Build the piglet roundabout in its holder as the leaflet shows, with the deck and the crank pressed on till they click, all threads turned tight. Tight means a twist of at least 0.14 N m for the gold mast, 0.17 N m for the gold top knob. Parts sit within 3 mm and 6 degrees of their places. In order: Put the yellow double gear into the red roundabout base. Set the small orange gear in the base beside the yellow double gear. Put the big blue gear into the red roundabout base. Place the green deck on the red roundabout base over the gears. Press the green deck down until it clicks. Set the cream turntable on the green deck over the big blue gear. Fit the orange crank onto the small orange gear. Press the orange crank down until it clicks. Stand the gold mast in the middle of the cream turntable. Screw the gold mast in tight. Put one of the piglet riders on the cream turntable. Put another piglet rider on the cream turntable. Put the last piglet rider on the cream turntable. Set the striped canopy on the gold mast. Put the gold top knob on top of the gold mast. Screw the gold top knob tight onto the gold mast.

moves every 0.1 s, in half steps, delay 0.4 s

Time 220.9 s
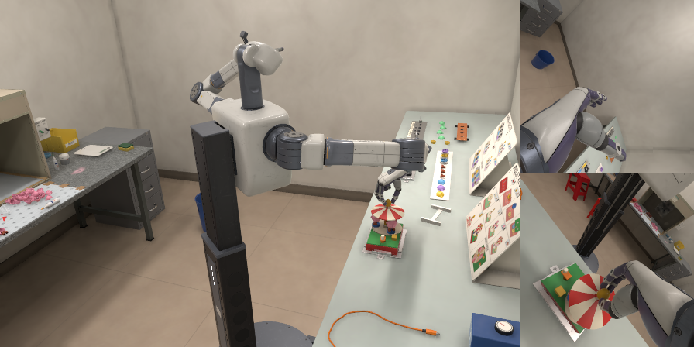C525 R607706620501600499401501512017t514531624i524563625m506563625r490543556l478542551e600632552 L510582743585497553549464420096t515512623i521394624m504394625r487393622l472396602e427620735

R496500498503586499500t504513496
R498500499503560499500
R498500499501536498500t503510497i499494498m500495498
R498500499501518498500t502504499i500498499m500498499
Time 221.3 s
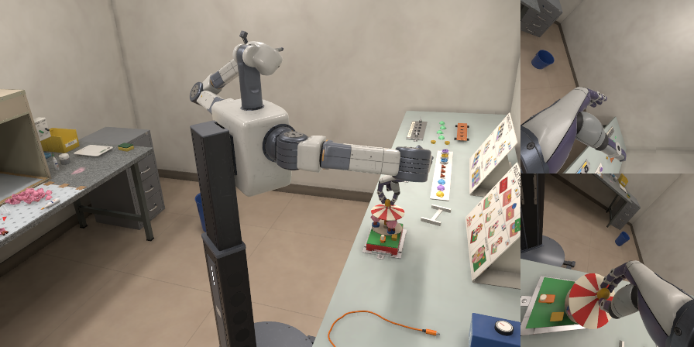C525 R606706619500600499438501579017t514532624i524563625m506563625r490543556l478542551e596630532 L509582743585497553549464420096t515512623i521394624m504394625r487393622l472396602e427620735

Rt501499500i500501500m500501500
Rt501497500i500504500m500503500
Rt501495500i500506500m500504500
hold
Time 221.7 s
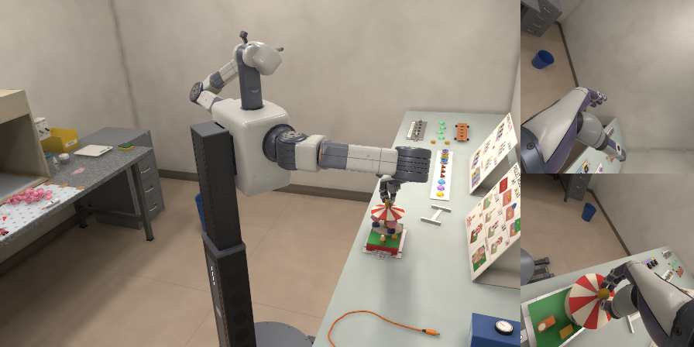C525 R606707619500600499478501598017t513532624i524563625m506564625r490543556l478542551e594626525 L509582743585497553549464420096t515512623i521394624m504394625r487393622l472396602e427620735

Rt501497500r500499502l500499501
Rt501498500r500498503l500498503
Ri499500500r500497504l501498506
Rr500499506l501499503
